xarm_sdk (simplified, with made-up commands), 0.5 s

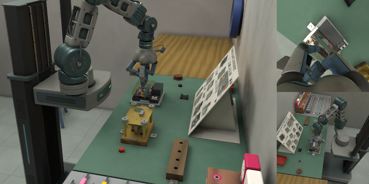R 341 100 89, -1 0 -100, 3 -100 0, 32, tips 0 -24 158, -23 0 98, 0 27 158, -21 0 124. Base. Camera 650 -1205 617, -23 89 -40, 97 26 2
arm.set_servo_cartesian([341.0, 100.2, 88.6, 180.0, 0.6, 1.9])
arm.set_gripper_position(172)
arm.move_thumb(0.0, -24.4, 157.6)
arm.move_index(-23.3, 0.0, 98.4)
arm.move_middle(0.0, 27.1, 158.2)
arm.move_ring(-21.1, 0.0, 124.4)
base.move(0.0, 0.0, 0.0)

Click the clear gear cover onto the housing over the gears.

arm.set_servo_cartesian([342.6, 100.9, 84.6, 179.8, -0.1, 1.6])
arm.set_gripper_position(93)
arm.move_thumb(0.0, -18.9, 155.6)
arm.move_index(-23.4, 0.0, 98.1)
arm.move_middle(0.0, 18.0, 155.0)
arm.move_ring(-20.9, 0.0, 124.2)
